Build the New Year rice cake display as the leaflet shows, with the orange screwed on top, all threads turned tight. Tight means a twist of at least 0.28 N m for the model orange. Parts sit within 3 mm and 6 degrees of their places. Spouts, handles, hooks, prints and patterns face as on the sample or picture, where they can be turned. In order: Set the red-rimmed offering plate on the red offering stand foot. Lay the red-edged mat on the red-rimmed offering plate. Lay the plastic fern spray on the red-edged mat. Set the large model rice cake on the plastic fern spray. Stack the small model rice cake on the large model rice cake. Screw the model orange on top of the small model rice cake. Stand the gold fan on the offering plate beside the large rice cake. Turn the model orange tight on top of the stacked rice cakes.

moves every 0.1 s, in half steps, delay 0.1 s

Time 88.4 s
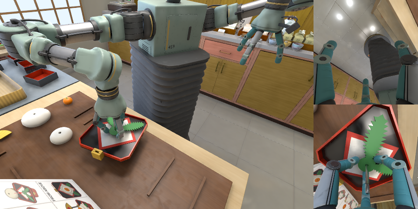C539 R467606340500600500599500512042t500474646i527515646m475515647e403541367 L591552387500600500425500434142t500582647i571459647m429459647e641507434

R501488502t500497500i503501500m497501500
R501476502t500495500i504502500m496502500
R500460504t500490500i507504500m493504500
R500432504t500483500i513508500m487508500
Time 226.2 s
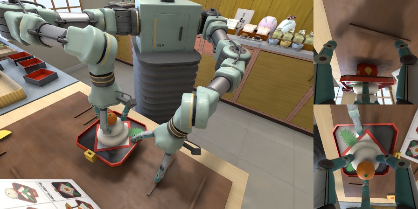C539 R467593337500600499413500450060t500461646i532519645m468519646e405529370 L503615324464592513514519403142t500582647i571459647m429459647e566552373

hold
hold
R501488502i495498499 L502496504500500500500m503503502
R501480502500494500500
R501474502501468502500t500505499i493497499m507496499
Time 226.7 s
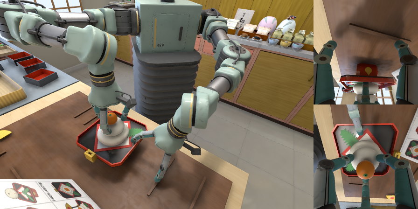C539 R467593337500600500413500450059t500460646i532518646m468518646e405529370 L503615324464592513514519403142t500582647i571459647m429459646e566553373

R501474502501436502500t500506499i494496499m506497499 L502498504
R501478502501398502500t500506499i494496499m506497499
R502486504500392500500t500500501i501500501m499501501
R502492504500422500500t500499501i506503502m494503502
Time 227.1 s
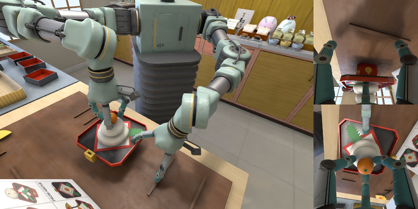C539 R467590336500600500430500428044t500466645i524514645m476514644e405526370 L503615324464592513514520403142t500582647i571459647m430459647e566552373

Ri507504502
Rt500500501i504502501 Lm502502501
hold
hold
